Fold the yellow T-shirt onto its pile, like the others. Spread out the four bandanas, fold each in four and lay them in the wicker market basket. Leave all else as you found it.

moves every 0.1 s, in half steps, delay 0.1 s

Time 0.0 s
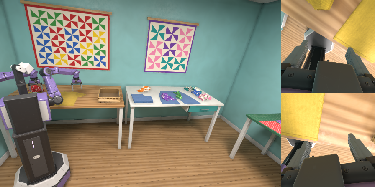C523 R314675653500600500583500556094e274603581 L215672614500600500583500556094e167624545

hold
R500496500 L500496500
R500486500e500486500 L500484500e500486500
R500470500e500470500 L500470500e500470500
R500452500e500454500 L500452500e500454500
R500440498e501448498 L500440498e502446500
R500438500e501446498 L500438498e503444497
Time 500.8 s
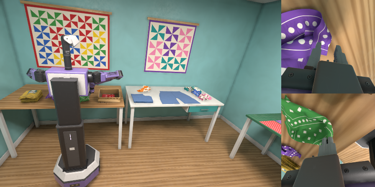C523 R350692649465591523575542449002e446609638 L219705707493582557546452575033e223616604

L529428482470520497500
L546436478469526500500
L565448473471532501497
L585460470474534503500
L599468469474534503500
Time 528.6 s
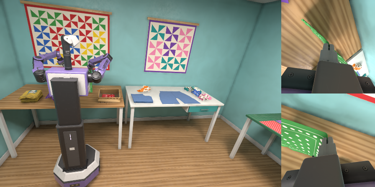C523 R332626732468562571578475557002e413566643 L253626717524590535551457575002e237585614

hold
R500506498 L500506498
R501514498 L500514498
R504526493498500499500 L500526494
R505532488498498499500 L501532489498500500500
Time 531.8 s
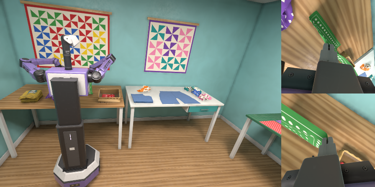C523 R338645707463571560561470573002e422565639 L258645692523591534551459576002e217589595

R506536467498490492500 L504536468
R508548459498486490500 L508546457
R508556450497482488500 L510556450502500500500
R511562446497482488500 L511562446
R510562444497482486500e506518509 L511562446
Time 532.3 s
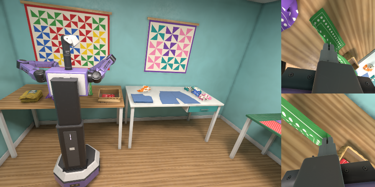C523 R339655699462574556552467579002e423567640 L259655684523591534551459576002e214592590

R512562443497482486500e504518509 L510562444
R512562443497480486500 L510562444501502498500
R513562445497480486500 L510562444
R510562444497482486500 L510562444
R510562444497482486500 L510560444502500500500
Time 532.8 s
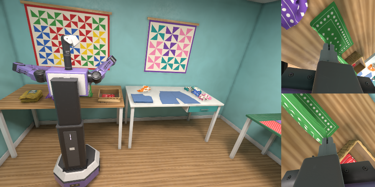C523 R342669687463579548537465586002e424570642 L262669672524590535551457575002e209597582

R512562441497482486500 L510560444
R512562441498478486500e496528517 L510562442
R510562444503476487500e499532519 L512562443
R511562446503474487500 L510564444
R511564448503474487500 L511564446
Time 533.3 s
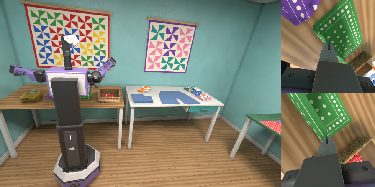C523 R344684673464583542517462591002e422577646 L264684658524590536551457574002e207603574

R510564448503474487500 L509564446
R509566446503474487500 L510564448
R511564446503474487500e485542520 L509564446
R513564445503474487500e482544519 L511564446
R512562443503474487500 L510562444
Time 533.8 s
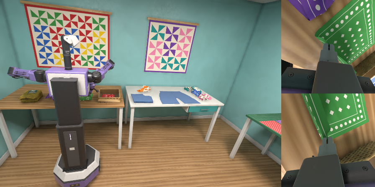C523 R346698662464586536495459591002e418585651 L266698646524590536551457574002e206607571

R512560441503474487500 L510560442
R511556437503474487500 L511556437
R514552434505472486500 L510552434
R515546430505472486500e469536514 L513546431
R515540430505472488500 L513538429502500500500
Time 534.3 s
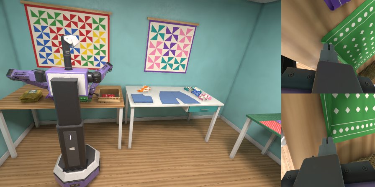C523 R349710649466588532474458587002e412592654 L269710634524590536551457574002e205611568

R514530434506476490500 L514530433503500497500
R512520441507480494500 L512520441
R509512454507486496500 L509514454503500497500
R508508465506490499500 L506508466
R503504481 L503504481
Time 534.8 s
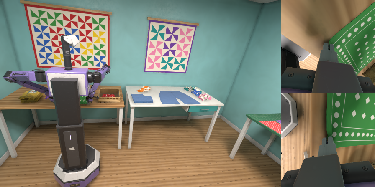C523 R351715636466589531459456580002e405599656 L271715621526589538550454573002e205614560

hold
R501500498500498500500
hold
hold
hold
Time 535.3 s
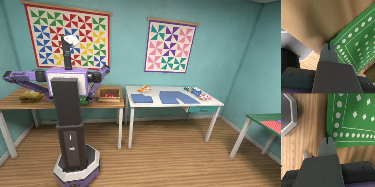C523 R352715635465588531457455578002e404600656 L271715619526589538550454573002e205614558

hold
R499494504498502499500 L499494502498498500500
R498484509496504499500e512480497 L500486506496496499500
R497472513493506498500e513464495 L499474513490494501500
R498464517491510496500 L500464516485490500500
R496454526487516497500 L498454525479486497500e501490510
R496448532483522498500 L498448532476482494500
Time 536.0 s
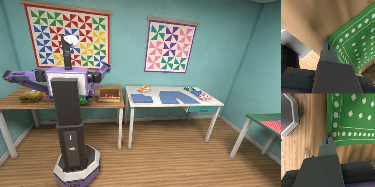C523 R351711636467590529459459581002e406595655 L271712621525591534548458577002e205613559

R495446536482526501500 L495444536471480491500
R493446537482530501500 L493444539470478489500
R493446537482532501500 L494444541468476488500
R493446539484534502500e512438472 L494446541470474487500
R495446538484536502500e509442471 L494446541469472485500
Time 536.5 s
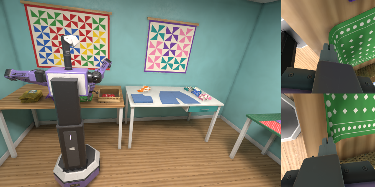C523 R350700644472593523476470592002e409579651 L270700629527594519532473591002e205609563

R495448536486536502500 L494450541469470485500
R494454534486536503500 L496454540469470485500
R494462534488536503500 L496462540470472487500
R496472534488538503500 L495470538470472487500
R498478532490538502500 L495478536470474487500
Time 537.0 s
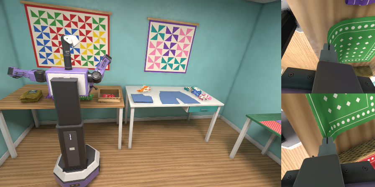C523 R349689652476595520503480598002e410568645 L269689638535594503509493599002e206606572

R498486525491532504500 L497486530473478490500
R499492519495524503500 L500492523480484493500
R499498511497514503500 L502496514487490497500
L500498506
R500500500
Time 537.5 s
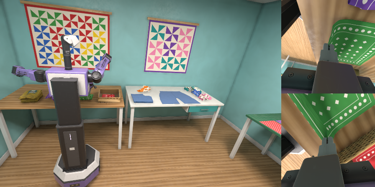C523 R348686658478596520525486596002e410566643 L269686644542591492494512599002e208605580

hold
hold
hold
hold
B508500500
B522500499
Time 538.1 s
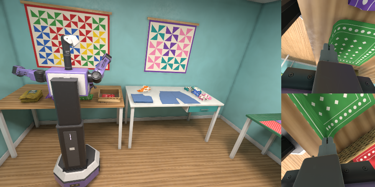C523 R348686658478596519526486596002e410566643 L268686644542591491493512599002e208605580

B539500497
B550500496
B555500496
B552500496
B543500496
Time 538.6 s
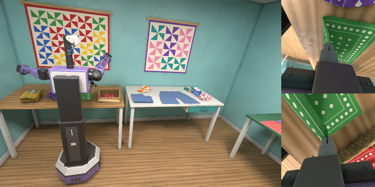C523 R344686680478596519526487596002e406566667 L264686667542590491494513599002e203605606

B527500497
hold
hold
hold
R501498498
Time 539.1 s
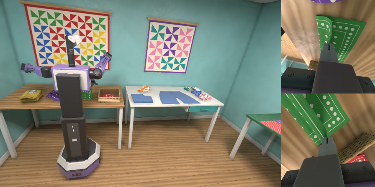C523 R343686688478596520527486595002e405566673 L263686676541591491495513599002e202605613

hold
hold
hold
hold
hold
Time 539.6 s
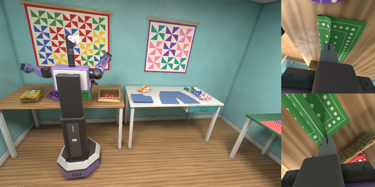C523 R343686689478596520527487595002e405566673 L263686676541591491495513599002e202605613

hold
hold
R499504511496506501500 L499504511496496501500
R495508520494512501500 L496510517490492501500
R492516533490520502500 L495518530484486502500
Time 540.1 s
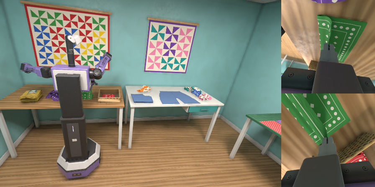C523 R343686689478596520528487595002e405566673 L263686676541591491494513599002e202605613

R490524544488526501500 L494524541478480502500
R490532550486528502500 L495530547476478502500
R492534550486528502500 L494534549476480502500
R493536545486526502500 L495538545480484503500
R494538541488522501500 L496540542483486504500
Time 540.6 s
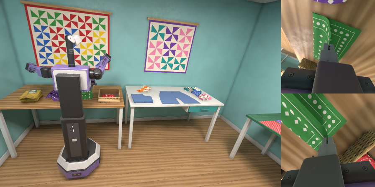C523 R341692698480597514545496589002e402572677 L262691685542589482481528594002e207607625

R495542536490520501500 L497544538484486504500
R494546534489520499500 L495546538484486504500
R494548534489518499500 L494548534484486504500
R496550532487516499500 L494550533486486503500
R496546526490512501500 L496546526488486501500
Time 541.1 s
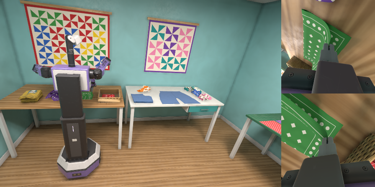C523 R340701706483598508558503581002e401583682 L261701694542587475470540587002e216613637

R499540519492510500500 L497540521490488501500
R498530515494506500500 L500530515492490500500
R499522511496506499500 L498524509494494501500
L499514504496496501500
hold
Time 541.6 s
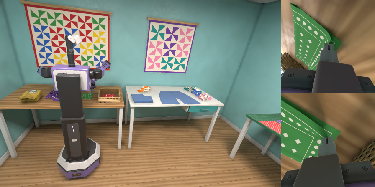C523 R339710711484599503564508576002e400593685 L260709698544585471463547580002e224619643

hold
hold
hold
R500500500
R500502502 L498502500
R499506502500502500500 L499504502
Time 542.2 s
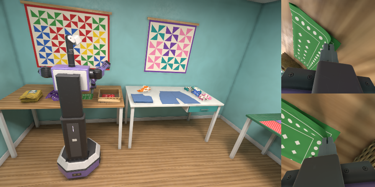C523 R339710711484599503565508576002e399594685 L260710698544585471462547580002e225620643

R499510504500504500500 L499508502500498500500
R498514507500508500500 L499512504
R500516508500508500500 L498516507498496499500
R499518511500510500500 L498518507
R500516508500508500500 L498518507
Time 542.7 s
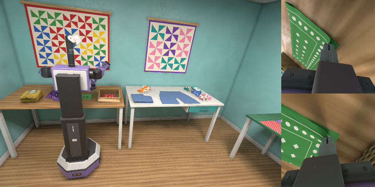C523 R339713712484599504568508573002e398596686 L260713700545584471461548579002e227623645

R500514506500508500500 L499514504500498500500
R499508504 L499510504
hold
hold
R500500500
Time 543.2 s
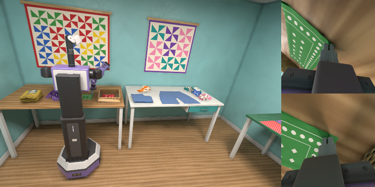C523 R339715713484599504570508571002e397598686 L259715700545584471461548578002e228624645

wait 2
R500498500500500500516 L500496500500500500516
R500496500
R500494500 L500494500
L500496498
R500496500
hold
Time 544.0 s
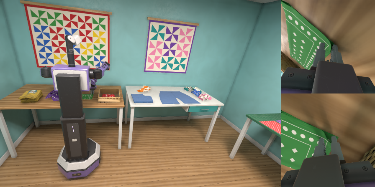C523 R339714713484599504570508571018e397597686 L259714700545584471461548578018e228624645

hold
hold
R503498505 L497498503
R509498512 L492496508
R514494521 L483494515
R517490525500502500500 L480490518
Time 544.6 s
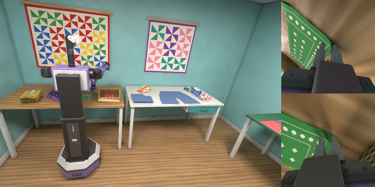C523 R340714715484599504570508571018e399598686 L258714701545584471460548578018e229624646

R513482526500510498500 L477484516
R509476520500522494500 L481476513
R504466516502530491500e477466498 L482470509
R502462510501536489500e472456495 L485466506
R500460506501534489500 L490466502
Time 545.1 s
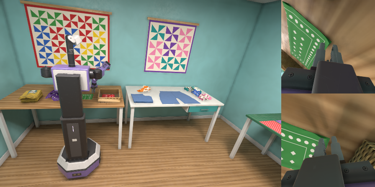C523 R342709719488599506579506561018e397593685 L254709704546584471460548578018e229622646

R501464504502530491500 L495468503
R500470502502522493500 L498474500
R500478500501516496500 L500480500
R500486500 L500488500
R500494500500504498500
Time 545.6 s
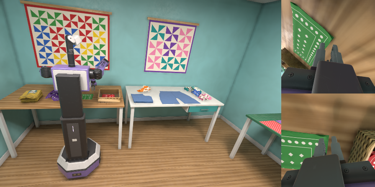C523 R342702720495599509590500544018e394587684 L253703705545584471460548578018e227618646

hold
hold
R500498500500506500500 L503496497500504502500
R500496500500510500500 L507492494502510501500
R500494500500518500500 L513488493505518505500
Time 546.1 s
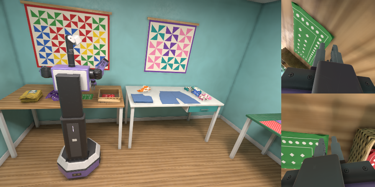C523 R342702720496600509590500543018e394587684 L253703705545584471461548578018e227618646

R500492500498524500503 L518484489506524507503
R500490500498532500500 L526478487506530509500
R500490502498538500500 L529474484509534510500
R502490500500542500500 L531474484509538510500
R502488500498544500500 L533474483511540510500
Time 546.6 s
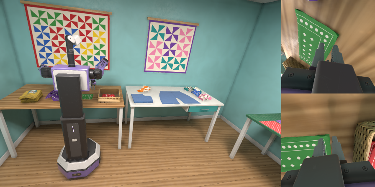C523 R342700720497600509597500524021e393585684 L257699702535588467474542587021e226613646

R500488500498544500500 L533474485511542510500
R500490502498544500500 L535476485511542510500
R500492500498544500500e484488496 L537480484509540512500
R500492498498544499503e484488496 L539484484509540512503
R500494498498542499500 L539486484509540512500
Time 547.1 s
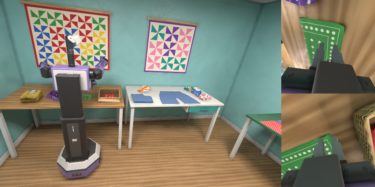C523 R342698720500600508600501490021e391583683 L265694699517593467499534594021e227606647

R500494498500542498500 L539490484511540510500
R500498500500542500500 L542494485510540508500
R500498500500542500500 L544496485510540506500
R500500500498540500500 L546498484507542504500
R500500498498538500503 L547500484507542502500
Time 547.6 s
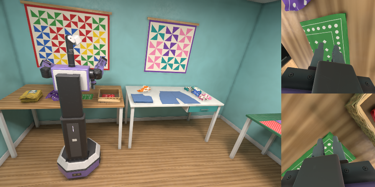C523 R342697720503600507591500459024e389582683 L274692695501596472526527593024e231600650

R500500498500536500500 L552500485506542500500
R498500499500536498500 L554502484506542499503
R500500498500538498500e485496498 L556502484506544499500
R500502498498538499500 L558504483508544498500
R500502498498538500500 L560504485508544498500
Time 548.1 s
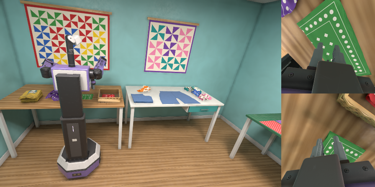C523 R342697720505600504576499434027e387582683 L285692692492597478555523580027e237598653

R498502499500536500503 L560504485508542498500
R499502496500536500500 L560502485506542499500
R499504496500536498500 L562502484506542499500
R499502496498538499500 L562504484506542499500
R498504499498538500500 L564504484508542498500
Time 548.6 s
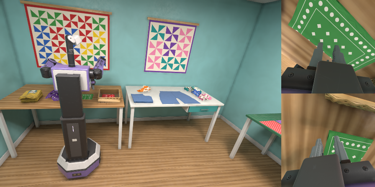C523 R341697719507600502551498414030e385583683 L300693688486598487580518557027e246597657

R498504499500538500500e489500499 L562506484508542498500
R497504497500536500503 L562504484508544498503
R499502496500536498500 L560506485508544500500
R499504496498536499500 L560506485508542500500
R499504496498538499500 L561506487506542499500
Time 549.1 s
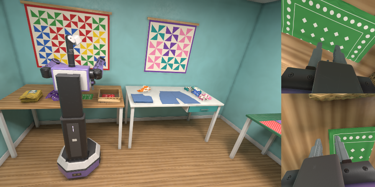C523 R341698719507600499528498404033e383583683 L312694685485599497594515531030e254596659

R499506496500538500500 L561506487506542499500
R498504499500538500500 L559508487505544497500
R497506497500540500500e492502500 L558510485503544497500
R497506495498542500500 L556512486501542496500
R497510495499542502500 L557516488499542496500
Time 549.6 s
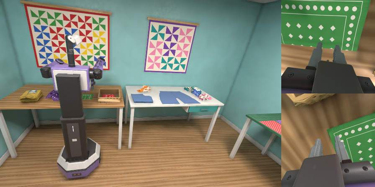C523 R341699718507600496498496400033e382584683 L325696682486599506599514500030e263597661

R499514494499542502500 L554520486497542497500
R499516496499542502500 L554524486497544497500
R499516494498542500500 L552526487497544495500
R497516495498542500500e492506500 L550528487499542494500
R497516495500538502500 L547526488499538496500
